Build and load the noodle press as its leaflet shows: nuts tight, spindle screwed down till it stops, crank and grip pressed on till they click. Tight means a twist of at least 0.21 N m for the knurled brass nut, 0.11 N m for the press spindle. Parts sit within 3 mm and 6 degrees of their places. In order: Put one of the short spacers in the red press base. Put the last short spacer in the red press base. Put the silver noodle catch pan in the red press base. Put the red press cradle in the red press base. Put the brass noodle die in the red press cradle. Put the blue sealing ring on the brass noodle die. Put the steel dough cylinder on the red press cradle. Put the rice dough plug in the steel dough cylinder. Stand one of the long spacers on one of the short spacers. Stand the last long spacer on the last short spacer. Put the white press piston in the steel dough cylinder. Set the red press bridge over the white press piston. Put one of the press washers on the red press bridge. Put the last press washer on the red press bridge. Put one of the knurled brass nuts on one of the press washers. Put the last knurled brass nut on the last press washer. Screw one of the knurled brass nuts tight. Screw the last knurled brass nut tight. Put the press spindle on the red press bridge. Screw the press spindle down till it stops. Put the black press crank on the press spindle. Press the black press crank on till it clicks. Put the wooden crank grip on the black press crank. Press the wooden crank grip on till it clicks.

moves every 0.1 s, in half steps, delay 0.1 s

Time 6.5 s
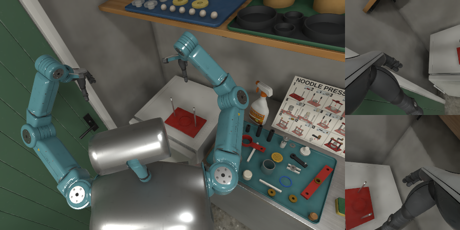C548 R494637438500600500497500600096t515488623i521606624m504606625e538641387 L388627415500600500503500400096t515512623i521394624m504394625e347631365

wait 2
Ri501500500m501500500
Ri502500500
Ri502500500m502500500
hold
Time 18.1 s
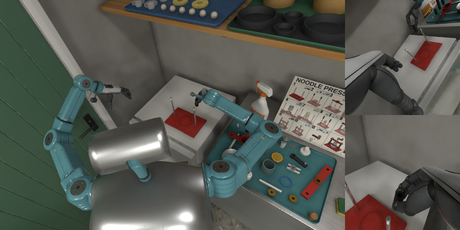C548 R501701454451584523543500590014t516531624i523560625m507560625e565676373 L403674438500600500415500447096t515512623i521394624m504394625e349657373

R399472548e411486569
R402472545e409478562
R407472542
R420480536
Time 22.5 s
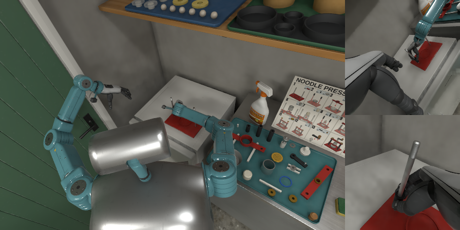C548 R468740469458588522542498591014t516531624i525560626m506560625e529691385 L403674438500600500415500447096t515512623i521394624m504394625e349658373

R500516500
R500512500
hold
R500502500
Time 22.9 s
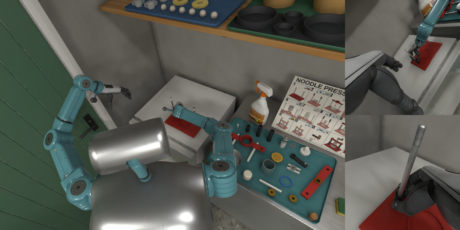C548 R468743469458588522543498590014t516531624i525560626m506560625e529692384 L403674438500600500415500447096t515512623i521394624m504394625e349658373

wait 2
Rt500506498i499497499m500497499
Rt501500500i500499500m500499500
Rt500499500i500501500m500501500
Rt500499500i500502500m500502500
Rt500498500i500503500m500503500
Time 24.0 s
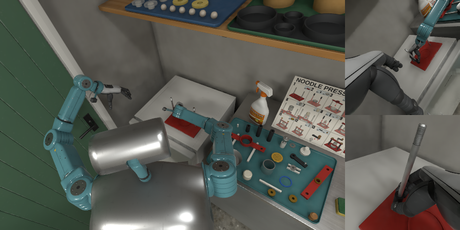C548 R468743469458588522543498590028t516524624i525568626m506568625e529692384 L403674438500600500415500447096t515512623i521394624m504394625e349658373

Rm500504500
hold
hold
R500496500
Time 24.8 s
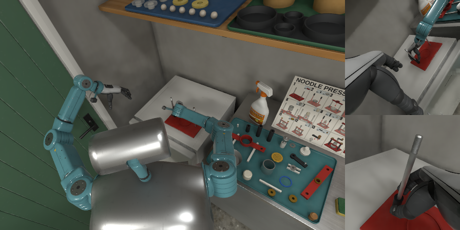C548 R468738469458588522543498590038t515520624i524573626m506574625e530690385 L403674438500600500415500447096t515512623i521394624m504394625e349658373

R500414500e516458514
R503400497e521450513
R513392494e526450511
R533398484500500500500e542458502
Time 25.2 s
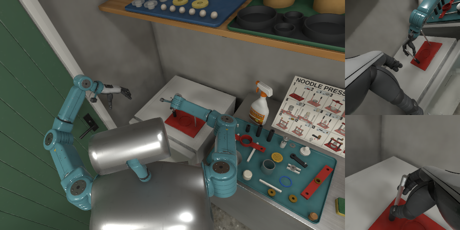C548 R469718468458588522543498590038t515520624i524573626m506574625e534681387 L402674438500600500415500447096t515512623i521394624m504394625e349657373

R558414471e568466487
R581438460499500502500e585476474
R595460452e596486459
R602476448499500502500e601492446
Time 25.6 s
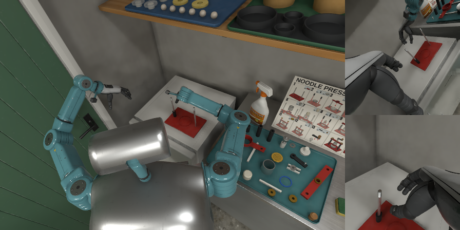C548 R484703461458588523543497590038t515520624i524573626m506574625e551676382 L403674438500600500415500447096t515512623i521394624m504394625e349657373

R604484449499500502500e597492438
R604486449499500504500e593488430
R604486449
R605484447499500502500
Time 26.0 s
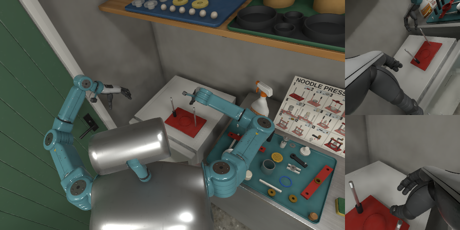C548 R506700450456587523543498590038t515520624i524573626m506574625e570673368 L403674438500600500415500447096t515512623i521394624m504394625e349658373

R605484447499498502500
R604484449499498502500
R604484449499500502500
R604484449501500504500
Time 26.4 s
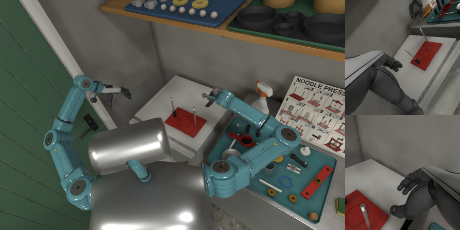C548 R527696439455586523543498590038t515520624i524573626m506574625e584668349 L403674438500600500415500447096t515512623i521394624m504394625e349658373

R604484449
R604484449
R602484448499500502500
R604484449
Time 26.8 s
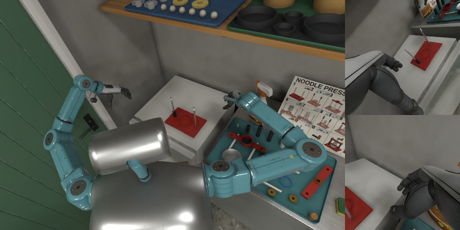C548 R549693428453585523543499590038t515520624i524573626m506574625e591659328 L403674438500600500415500447096t515512623i521394624m504394625e349658373

R604484449499500502500
R604486449499500502500e499466422
R604492449501500503500e495476433
R591514455501500503500
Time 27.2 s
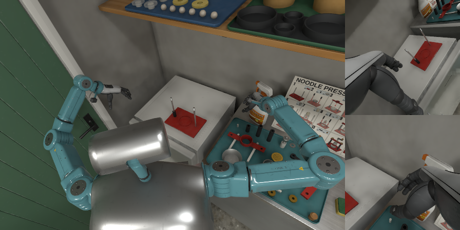C548 R571690417452584524543499590038t515520624i524573626m506574625e591651311 L403674438500600500415500447096t515512623i521394624m504394625e349658373

R569548464499500502500
R541568478
R520568492
R505554498
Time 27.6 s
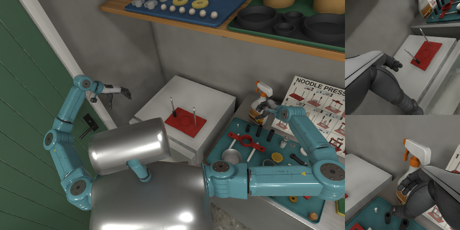C548 R581702412451584524543500590038t515520624i524573626m506574625e591651307 L403674438500600500415500447096t515512623i521394624m504394625e349657373

R500538500
R498520499
hold
hold
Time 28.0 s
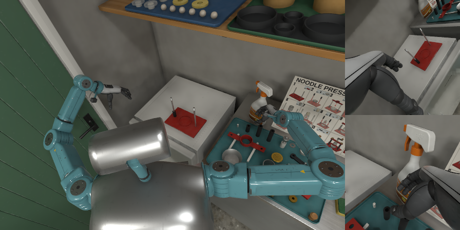C548 R581707412451584523543500590038t515520624i524573626m506574625e591651308 L403674438500600500415500447096t515512623i521394624m504394625e349657373

R500500500
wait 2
R497504501
R497510503
R492520504
R490528505
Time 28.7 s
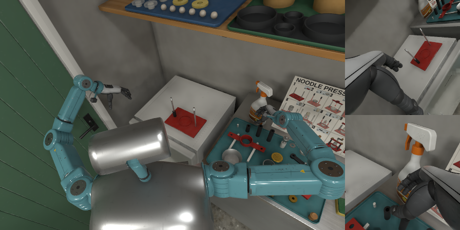C548 R580708413451584523543500590038t515520624i524573626m506574625e591652309 L403674438500600500415500447096t515512623i521394624m504394625e349657373

R484538509
R482548511
R479552512
R482550511
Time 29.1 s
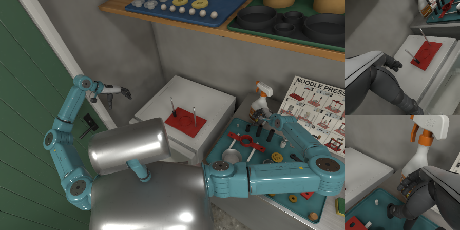C548 R577717414451584523543500590038t515520624i524573626m506574625e591654313 L403674438500600500415500447096t515512623i521394624m504394625e349657373

R487546508
R492540506499500502500
R495534502
R498532499500500500500
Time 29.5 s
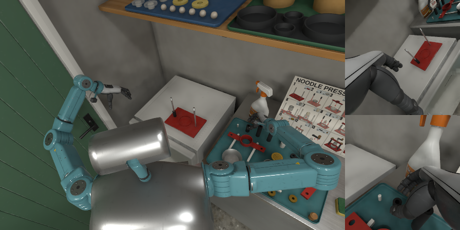C548 R574726416450584523543500590038t515520624i524573626m506574625e592656318 L403674438500600500415500447096t515512623i521394624m504394625e349657373

R501524498
R500514500
R500508500
hold
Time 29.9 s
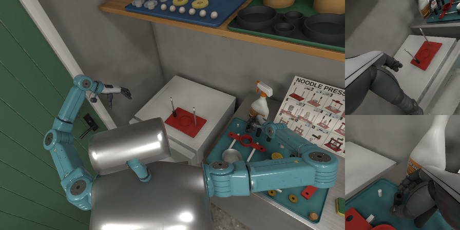C548 R574730416450584523543500590038t515520624i524573626m506574625e592657319 L403674438500600500415500447096t515512623i521394624m504394625e349657373

hold
hold
Rt500506500i500493500m500495500
hold
Rt500506500i500493499m500495500
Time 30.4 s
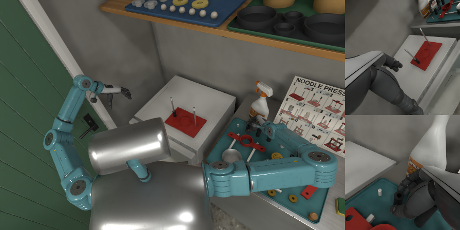C548 R574731416451584523543500590030t515524624i524568626m506570625e592657319 L403674438500600500415500447096t515512623i521394624m504394625e349657373

Rt500505500i500493499m500495500
Rt500504500i500494500m501495500
Rt500504500m501495500
Rt500504500i500495500m500495500
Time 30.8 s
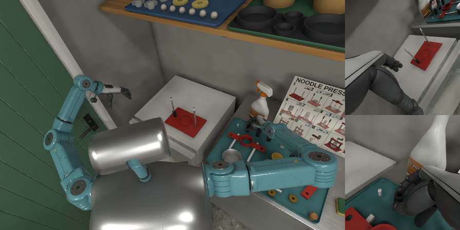C548 R574731416451584523543500590019t516529625i524562626m507564625e592657319 L403674438500600500415500447096t515512623i521394624m504394625e349657373

Rt499499500i500494500m500495500
Ri500499500m500495500
Rt500503499i500498499m500499500
Rt501511498i499497499m500499499
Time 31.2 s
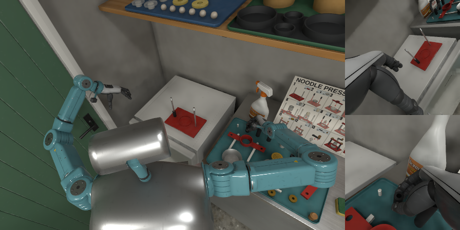C548 R574730416451584523543500590017t515527625i524559626m507560626e592657319 L403674438500600500415500447096t515512623i521394624m504394625e349657373

Rt501515496i499494498m499498498
R500496500t501512497
R500488500m500496498
R500476500
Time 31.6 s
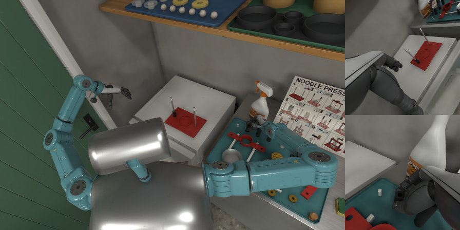C548 R574730416451584523543500590014t515531624i524559626m506561625e592657318 L403674438500600500415500447096t515512623i521394624m504394625e349657373

R499464502
R490452505500498500500
R473440510500494500500
R449440521500488500500
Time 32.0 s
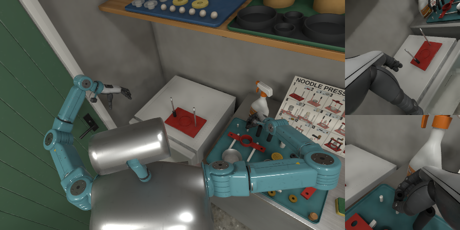C548 R572720417450584522541500591014t515530624i524559626m507561625e592655316 L403674438500600500415500447096t515512623i521394624m504394625e349657373

R422450530500484500500
R404460539500480500500t502511497m499495498
R399462542500480500500t502512497i498493498
R400462540500480500500t502514496i498492497m499494498
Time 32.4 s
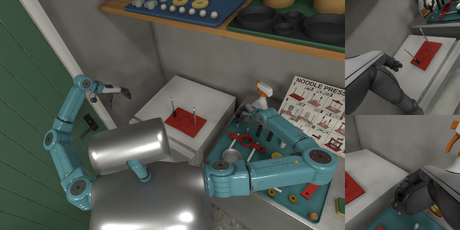C548 R554711424448584516529500596014t515530624i524559626m506561625e591659324 L403674438500600500415500447096t515512623i521394624m504394625e349657373

R398462539502478501500
R398462539500478500500
R399462542499480502500e479520580
R399462542499480502500
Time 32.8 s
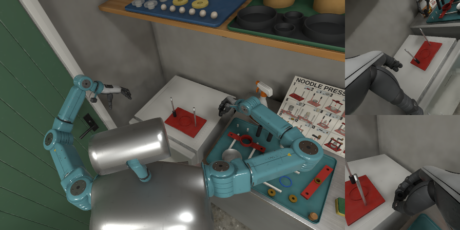C548 R532703432446584507514500599014t515531624i524559625m506560625e588664339 L403674438500600500415500447096t515512623i521394624m504394625e349657373

R398462539502478501500
R400464538502480501500
R407466536500482500500
R419472532500484500500
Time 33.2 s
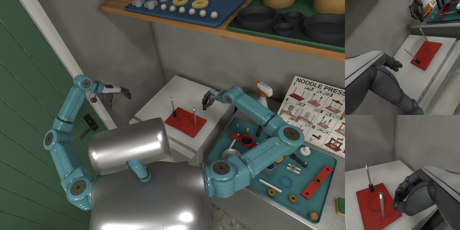C548 R512695440445584499500500600014t515531624i524559625m506560625e580667356 L403674438500600500415500447096t515512623i521394624m504394625e349657373

R434484526502486501500
R456498517502490501500
R478510509
R493514502
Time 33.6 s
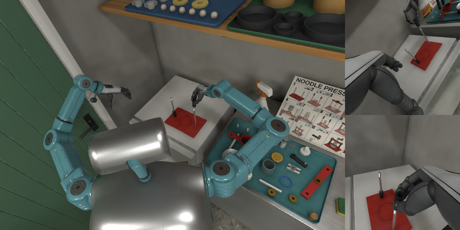C548 R502694443445584496492500600014t515531624i524559625m506560625e574668365 L403674438500600500415500447096t515512623i521394624m504394625e349657373

R500508500500500500500
hold
hold
hold
R500500500
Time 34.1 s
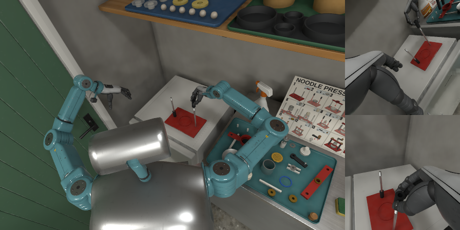C548 R502695444445584496492500600014t515531624i524559625m506560625e574669365 L403674438500600500415500447096t515512623i521394624m504394625e349658373

R498500499501500498500
R498502499502500494500
R496502501503500492500
R496502501501500492500
R496502499501500492500
